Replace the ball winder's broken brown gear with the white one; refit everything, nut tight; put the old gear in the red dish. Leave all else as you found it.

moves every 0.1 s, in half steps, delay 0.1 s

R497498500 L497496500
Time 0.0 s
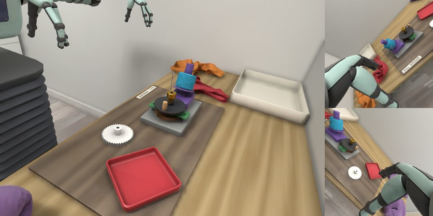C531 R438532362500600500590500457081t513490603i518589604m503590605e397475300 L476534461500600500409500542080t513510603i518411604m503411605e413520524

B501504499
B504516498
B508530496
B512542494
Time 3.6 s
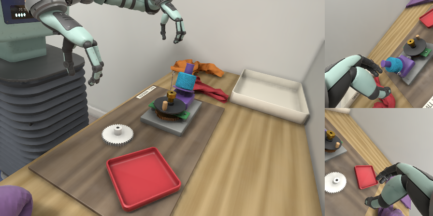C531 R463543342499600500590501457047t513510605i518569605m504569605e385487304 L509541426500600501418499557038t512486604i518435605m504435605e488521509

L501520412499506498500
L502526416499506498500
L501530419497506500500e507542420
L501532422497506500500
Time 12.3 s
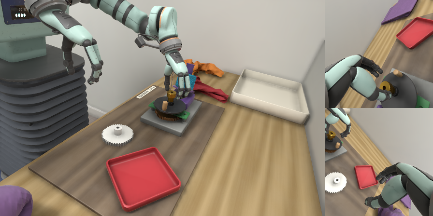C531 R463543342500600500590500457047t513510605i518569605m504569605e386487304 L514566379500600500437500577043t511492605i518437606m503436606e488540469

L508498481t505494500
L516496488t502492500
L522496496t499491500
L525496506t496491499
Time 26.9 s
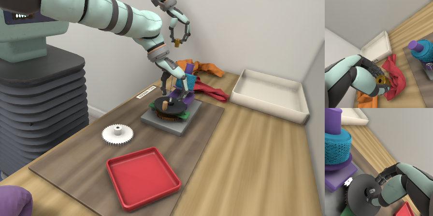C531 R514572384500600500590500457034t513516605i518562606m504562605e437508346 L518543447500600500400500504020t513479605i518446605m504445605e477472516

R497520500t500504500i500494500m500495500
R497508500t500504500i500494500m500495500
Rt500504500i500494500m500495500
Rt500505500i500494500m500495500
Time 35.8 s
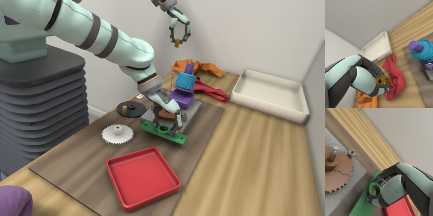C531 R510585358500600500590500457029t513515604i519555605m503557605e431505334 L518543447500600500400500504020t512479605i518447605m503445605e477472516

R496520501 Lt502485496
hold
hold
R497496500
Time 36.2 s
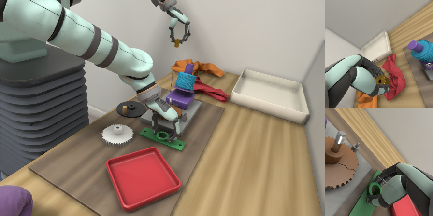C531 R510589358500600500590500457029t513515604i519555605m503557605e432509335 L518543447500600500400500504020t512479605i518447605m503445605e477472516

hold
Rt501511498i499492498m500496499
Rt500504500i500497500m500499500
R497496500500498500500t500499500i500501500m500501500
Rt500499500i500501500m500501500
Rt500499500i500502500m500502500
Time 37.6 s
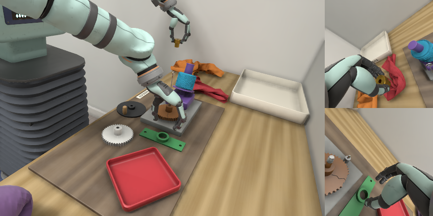C531 R510575358500600500591500458047t512509604i518568606m503569605e430500333 L518543447500600500400500504020t512479605i518447605m503445605e477472516

R503458548
R507480570
R511494577
R509500576
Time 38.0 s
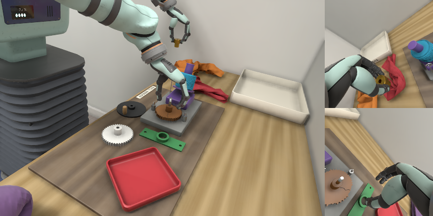C531 R511566368500600500591500458047t512509605i518568606m503569605e432494338 L518543447500600500400500504020t512479605i518447605m503445605e477472516

R505504564
R503502548
R500500527
hold
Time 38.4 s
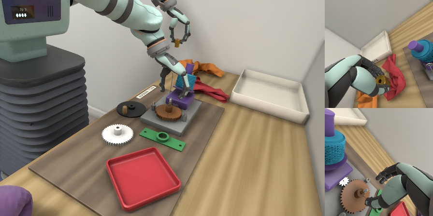C531 R513567383500600500590500457047t512509605i518568606m503569605e437495349 L518543447500600500400500504020t512479605i518447605m503445605e477472516

hold
hold
hold
R496512498t500504500i500497500m500497500
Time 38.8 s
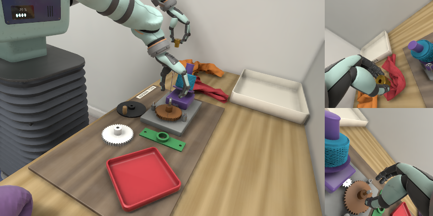C531 R513567384500600500591500457047t512509605i518568606m503569605e437495349 L518543447500600500400500504020t512479605i518447605m503445605e477472516

R496530498t500506500i500495500m500495500
R497542500m500495500
R497546500t500505500i500494500m500495500
R497540500t500504500i500493500m500495500
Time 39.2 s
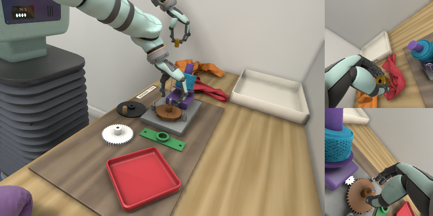C531 R513573384500600500591500457038t513514605i518564606m503565605e438499350 L518543447500600500400500504020t512479605i518447605m503445605e477472516

R497530500t500504500i500493500m500495500
R497518500t500504500i500493500m500495500 Lt503485496
R497506500t500504500i500493499m500495500
Rt500504500i500493499m500495500
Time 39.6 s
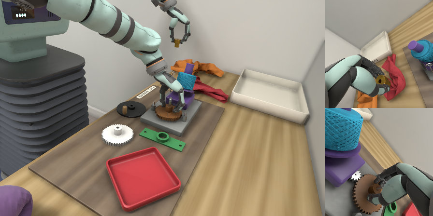C531 R513581384500600500591500458027t513518605i518557606m503559605e439505351 L518543447500600500400500504020t513479605i518447605m503445605e477472516

Rt500505500i500493500m500495500
Rt500505500i500497500m500494500
Rt500501500i500501500m500494500 Lt500486496
R496498498m500497500
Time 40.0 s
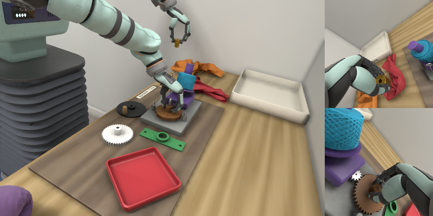C531 R514581384500600500591500458017t513522605i518551606m503553606e439505351 L518543447500600500400500504020t514479605i518447605m503445605e477472516

Rt500507498i500493498
Rt501512497i499490497m501498498
R497496500t500510498i499491498
R497492500t500511497m500497498
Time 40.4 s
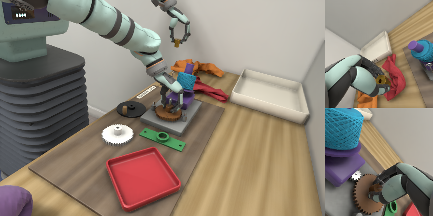C531 R513581383500600500591500458016t513523605i518550606m503551606e439505351 L518543447500600500400500504020t513479605i518447605m503445605e477472516

R497482500
R494464499i500492497
R494446499t501511497i500491497
R497436500m501496498
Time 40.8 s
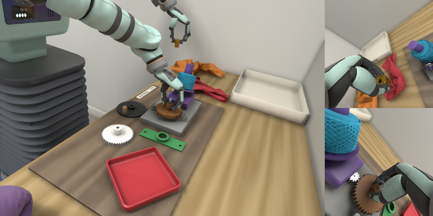C531 R513576384500600500590500457015t513523604i518550606m503552605e438500350 L518543447500600500400500504020t513479605i518447605m503445605e477472516

R496432498t501512497i499490497
R494442492t501514496i499490496m501495498
R493458480m500495498
R486476455
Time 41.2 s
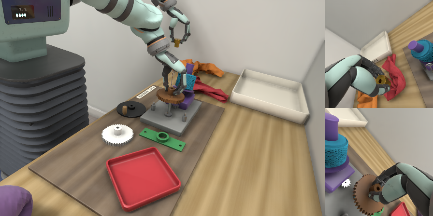C531 R513564382500600500591500458015t512523604i519549606m504552605e436492347 L518543447500600500400500504020t513479605i518447605m503445605e477472516

R479488428e475502444
R474500412e467510433
R473510405e463506438
R473516408
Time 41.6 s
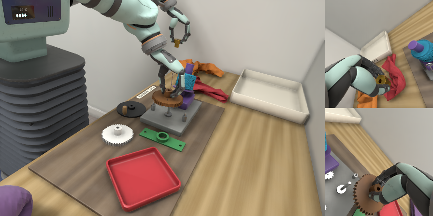C531 R509563366500600500591500458014t512523604i519549605m503552605e429492333 L518543447500600500400500504020t513479605i518447605m503445605e477472516

R471520409
R474522409t503515496
R473524408
R473524408
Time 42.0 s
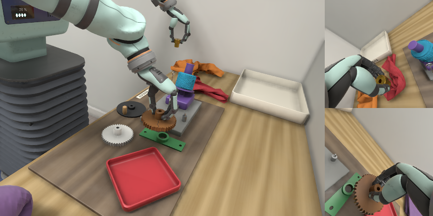C531 R504567348500600500591500458014t512523604i519549605m503552605e422494325 L518543447500600500400500504020t513479605i518447605m503445605e477472516

R474522412
R479524426
R482526443
R487532467
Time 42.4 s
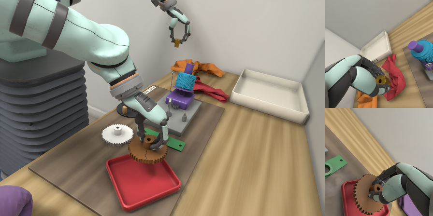C531 R500574329500600500591500458014t513524605i519549605m503552605e414498316 L518543447500600500400500504020t513479605i518447605m503445605e477472516

R494534485 Lt499486497
R496520495
hold
hold
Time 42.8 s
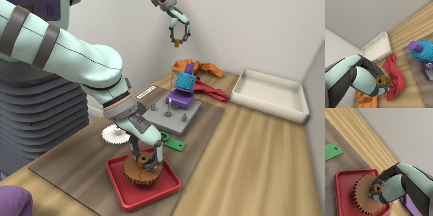C531 R498580324500600500591500458014t513524605i519549605m503552605e413502315 L518543447500600500400500504020t512479605i518447605m503445605e477472516

hold
Lt502485496
hold
R498498501
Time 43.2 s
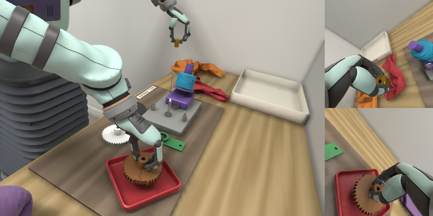C531 R498580324500600500591500458014t513524605i519549605m503552605e413502315 L518543447500600500400500504020t512479605i518447605m503445605e477472516

hold
hold
hold
R498514501
R498530501
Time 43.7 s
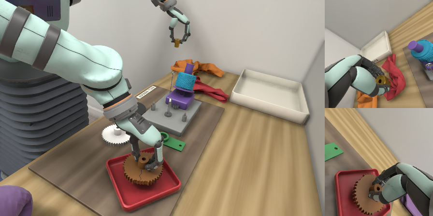C531 R498581324500600500591500458014t513524605i519549605m503552605e413502315 L518543447500600500400500504020t512479605i518447605m503445605e477472516

R497526500
R497514500
R496506501
hold
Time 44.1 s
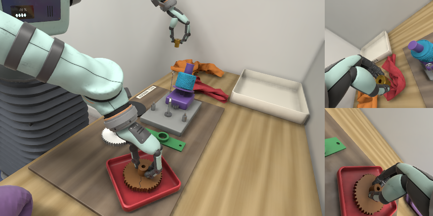C531 R498587324500600500591500457014t513524605i519549605m503552605e414506315 L518543447500600500400500504020t512479605i518447605m503445605e477472516

hold
R498496501
Rt502511497i499492497m500497499
Rt501504499i499497499m500499499
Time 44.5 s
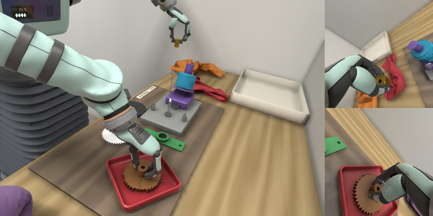C531 R498587324500600500591500458014t513524605i519549605m503552605e414506315 L518543447500600500400500504020t512479605i518447605m503445605e477472516

R497496500502498499500t500499500i500501500m500501500
Rt500499500i500501500m500501500
Rt500498500i500502500m500502500
Rt500498500i500502500m500503500
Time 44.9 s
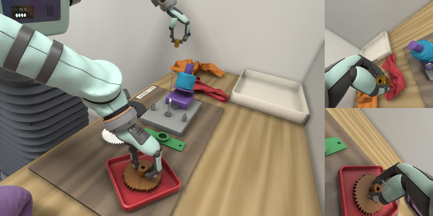C531 R498587324500600501591500458018t513521605i519551606m503553605e414506315 L518543447500600500400500504020t512479605i518447605m503445605e477472516

R498492501t500495500i500507500m500506500
R497472502t500491500i500513500m500511500
R494452505t500494500
R484452519500502500500i499507500
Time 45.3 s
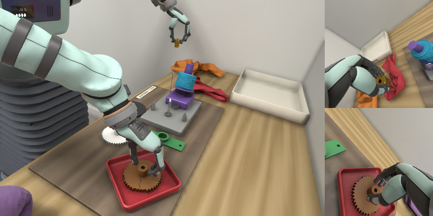C531 R498583324500600500591500458033t513515605i519561606m503561605e413505315 L518543447500600500400500504020t512479605i518447605m503445605e477472516

R474462542
R461478562
R452492579
R448498587
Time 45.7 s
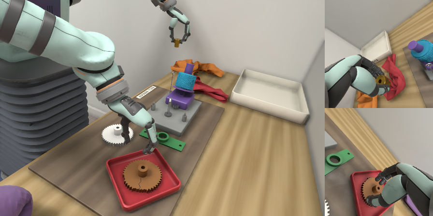C531 R492577335501600500591499458039t513514605i518565606m503565605e411498314 L518543447500600500400500504020t512479605i518447605m503445605e477472516

R447500585
R450500580
R457502573
R471512547
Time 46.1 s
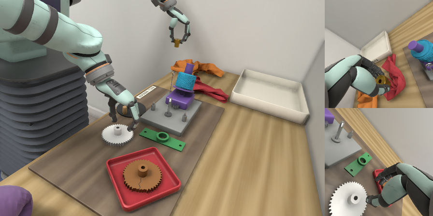C531 R480577355501600500591499458039t513514605i518565606m503565605e415496317 L518543447500600500400500504020t512479605i518447605m503445605e477472516

R484520522
R493514508
hold
R497498500
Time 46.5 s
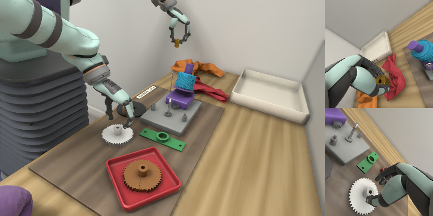C531 R478580358500600500591500457039t513514605i518565606m503565605e416498318 L518543447500600500400500504020t512479605i518447605m503445605e477472516

hold
R497500500t500504500i500496500m500497500
R497512500t500506500i500493500m500495500
R496524498
R496528498t500505500i500493500m500495500
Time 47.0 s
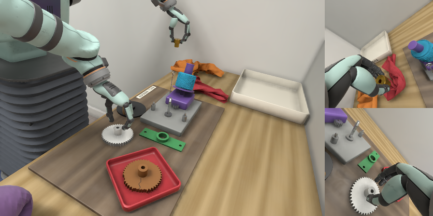C531 R478584358500600500591500458029t513518605i518559606m503561605e417500318 L518543447500600500400500504020t512479605i518447605m503445605e477472516

R499524498t500505500i500493500m500495500
R497516500i500493500m500495500
R496506501t500505500i500493499m500495500
R498500501t500505500i500496499m500495500
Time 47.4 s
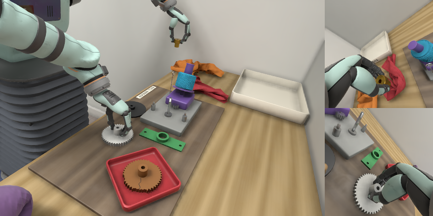C531 R478588358500600500591500458020t513522605i518553606m503556605e417503318 L518543447500600500400500504020t512479605i518447605m503445605e477472516

Rt500500499i500498499m500495500
Rt500500499m500495500
Rt500506499i500496499m500499500
Rt501513497i500493498m500499499
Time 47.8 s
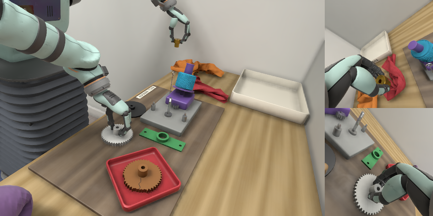C531 R478588358500600500591500458018t513521605i518551605m503551606e417503318 L518543447500600500400500504020t512479605i518447605m503445605e477472516

Rt501514497
Ri499493498m501498498
R499496498m501497498
R497490500
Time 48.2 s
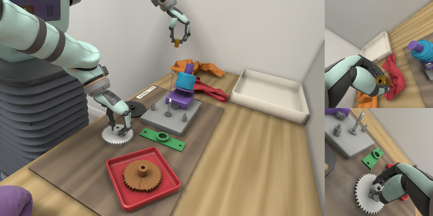C531 R478588358500600500591500458015t513524604i518551606m503553605e418503318 L518543447500600500400500504020t512479605i518447605m503445605e477472516

R497482500
R498456501
R502434503
R522428516
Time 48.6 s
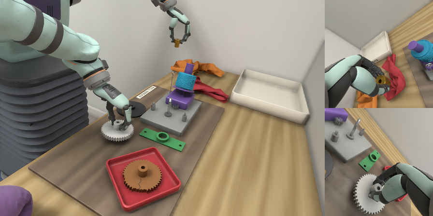C531 R478582358501600500591500458015t513524605i518551606m504553605e417500318 L518543447500600500400500504020t512479605i518447605m503445605e477472516

R541434531t501513497i500491497m500496499
R559446545t502514496i499490496m500495498
R570456553
R574464555t502514496
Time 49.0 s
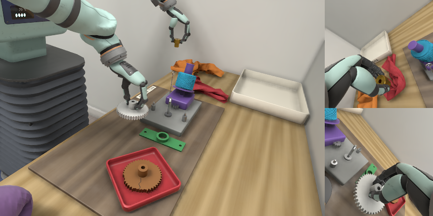C531 R489569366500600500591500458015t513525605i518551605m503553605e421492324 L518543447500600500400500504020t512479605i518447605m503445605e477472516

R573472553
R570484550499500498500i500490497
R566494548
R554500542
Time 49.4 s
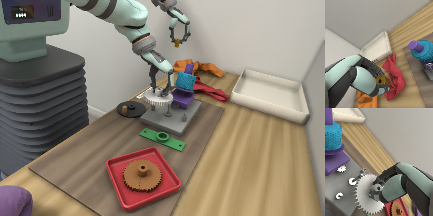C531 R507565379499600500591501458015t513525605i518550605m503553605e434494342 L518543447500600500400500504020t512479605i518447605m503445605e477472516

R540502530
R521500514
hold
hold
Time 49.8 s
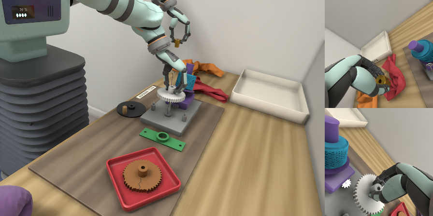C531 R513565384500600500591500458014t513525605i518550605m503553605e437496348 L518543447500600500400500504020t512479605i518447605m503445605e477472516

hold
hold
hold
Lt503485497
hold
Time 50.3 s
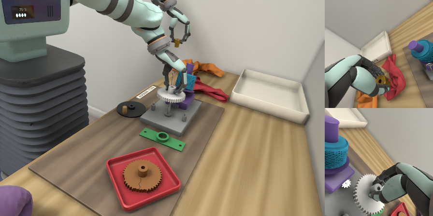C531 R513565384500600500591500458014t513525605i518550605m503553605e437496348 L518543447500600500400500504020t513479605i518447605m503445605e477472516

hold
R497498500
R498500501500502500500 Lt500485496
R498502501500504500500
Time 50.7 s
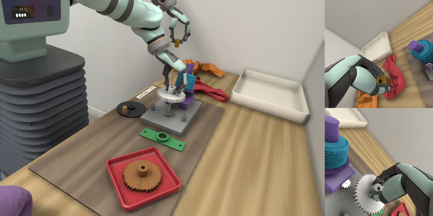C531 R513566384500600500590500457014t513525605i518550605m503553605e437496348 L518543447500600500400500504020t514479605i518447605m503445605e477472516

R497504500
R497504500
R497504500
R497506500
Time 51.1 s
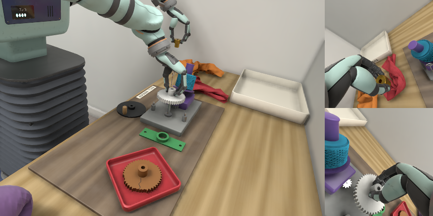C531 R514567384500600500590500456014t513525605i518550605m503553605e438497349 L518543447500600500400500504020t514479605i518447605m503445605e477472516

R496506498
R496502498
hold
hold
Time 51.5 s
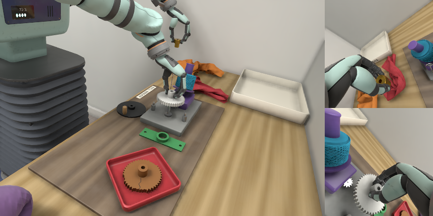C531 R513569384500600500590500456014t513525605i518550605m503553605e438498349 L518543447500600500400500504020t514479605i518447605m503445605e477472516

R497516500
R497536500
R497542500
R497536500
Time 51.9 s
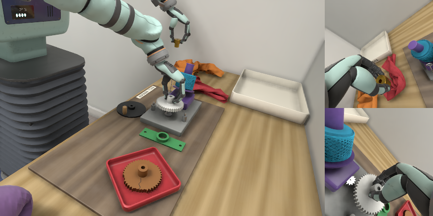C531 R514575384500600500590500456014t513525605i518550605m503553605e438501349 L518543447500600500400500504020t514479605i518447605m503445605e477472516

R497526500
R497514500
R497510500
R497510500 Lt499485496
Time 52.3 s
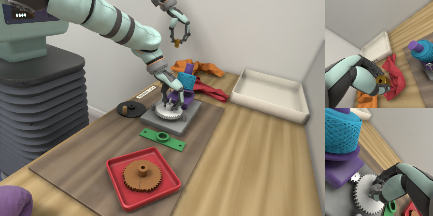C531 R514581384500600500590500456014t513525605i518550605m503553605e439506351 L518543447500600500400500504020t514479605i518447605m503445605e477472516

hold
hold
R497498500500498500500t502511497i499493498m500496499
Rt501504499i500498499m500499499
